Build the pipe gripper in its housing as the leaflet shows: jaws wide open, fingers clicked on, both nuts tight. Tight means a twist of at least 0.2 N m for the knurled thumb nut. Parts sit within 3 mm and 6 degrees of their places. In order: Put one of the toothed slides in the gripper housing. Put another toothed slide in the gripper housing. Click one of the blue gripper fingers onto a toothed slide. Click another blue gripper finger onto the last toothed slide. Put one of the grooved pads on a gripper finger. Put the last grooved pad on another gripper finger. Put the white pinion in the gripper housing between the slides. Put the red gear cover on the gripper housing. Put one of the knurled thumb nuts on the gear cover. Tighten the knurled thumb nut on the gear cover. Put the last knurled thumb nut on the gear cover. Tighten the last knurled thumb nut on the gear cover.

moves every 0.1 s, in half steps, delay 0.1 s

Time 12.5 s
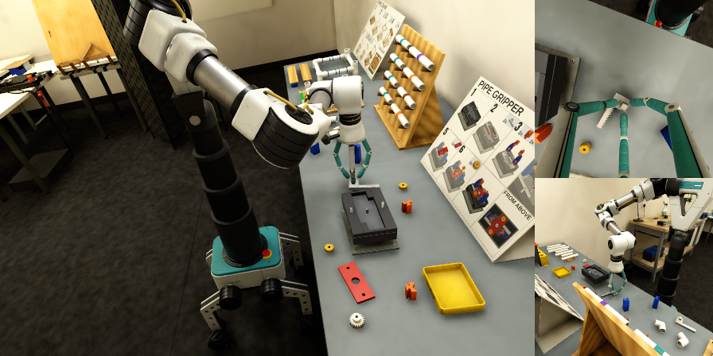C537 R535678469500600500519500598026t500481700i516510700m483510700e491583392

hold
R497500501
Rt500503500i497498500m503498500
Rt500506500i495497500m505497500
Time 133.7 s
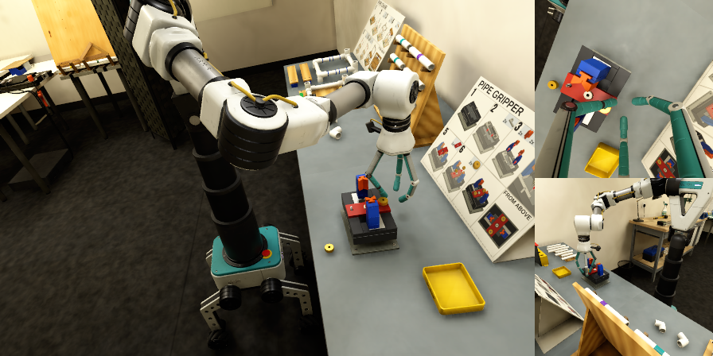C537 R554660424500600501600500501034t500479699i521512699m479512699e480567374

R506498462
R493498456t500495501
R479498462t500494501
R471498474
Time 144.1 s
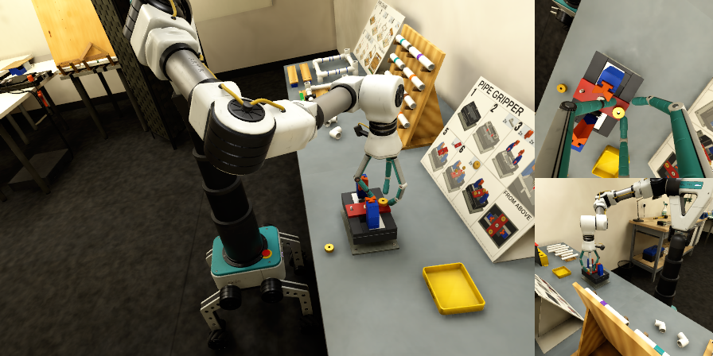C537 R545661421500600499600500502035t500477699i521512699m478512699e473565369

R530498457
R540498496
R531496542e537512524
R513496568
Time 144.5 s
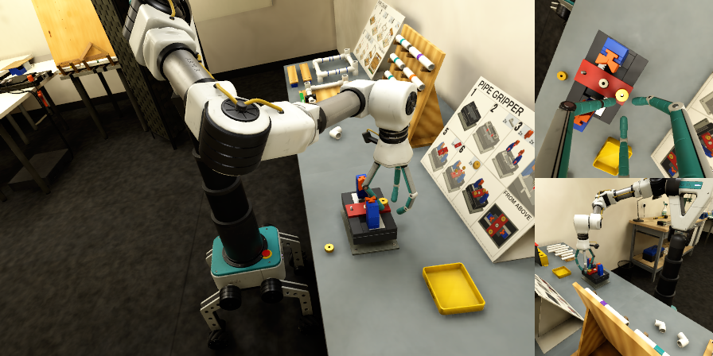C537 R550661417500600499600500501038t500474699i521512699m478512699e475565370

R487496572
R468496569
R465494519t500511498
R463498473t500503500i498499500m502499500
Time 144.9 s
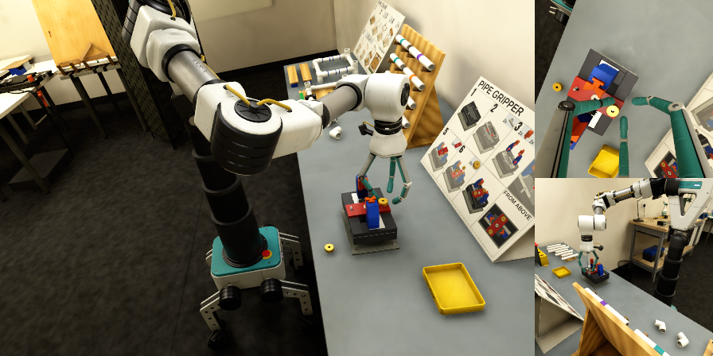C537 R547661426500600500600500502036t500476699i521512699m478512699e476567372

R476500462t500499500i500500501m501500500
R489502475502496501500t500508498i489493497m512493497
R501502491502466501500t500522493i473485489m527484489
R503500499500436500500t500533488i461477480m539477481
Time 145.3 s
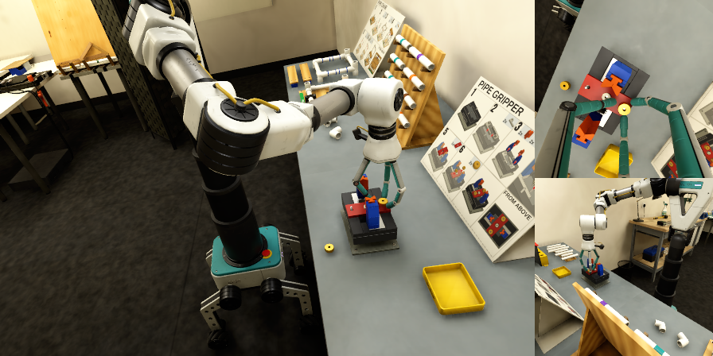C537 R545661421500600500600500506020t500484697i515508698m486508698e473565369

R499498502498430499500t500495503i504503502m496503502
R499496502498444499500t500493504i506504503m495505503
R500496500500466500500t500492504i507505503m495506503
Rt500496501m496503501
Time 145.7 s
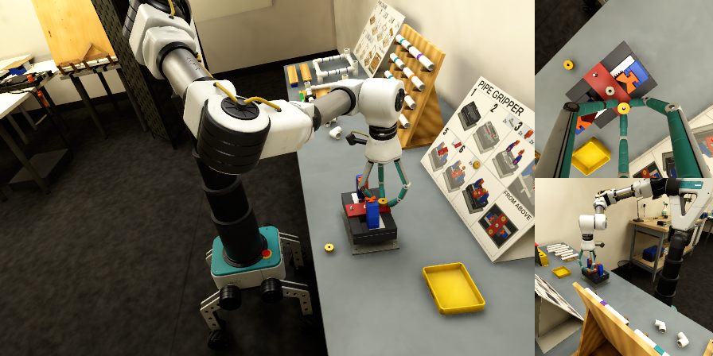C537 R545661421500600500592500540030t500478701i519510700m482511700e473564369

Rt500500499i500501500m500500499
Ri499499499m501499499
Ri498499499
Rt500501500
Rt500505500i496498500m504497500
hold
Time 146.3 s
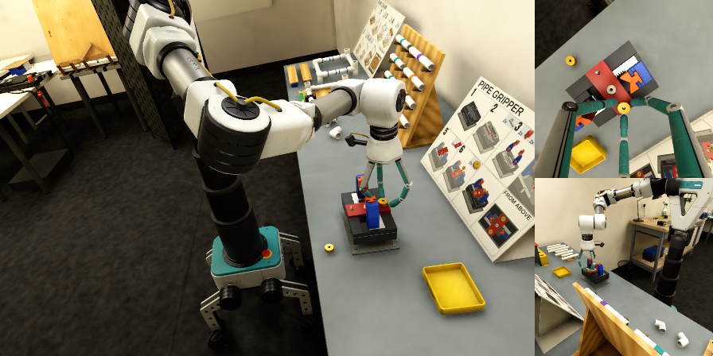C537 R545661421500600500591500542030t500479700i518511699m482511699e473564369

Rt500505500i496498500m504498500
Rt500500499i496497500m504498500
Ri500499500m504498500
Rt500503499i498499499m501499499
Rt500513497i487493495m511493495
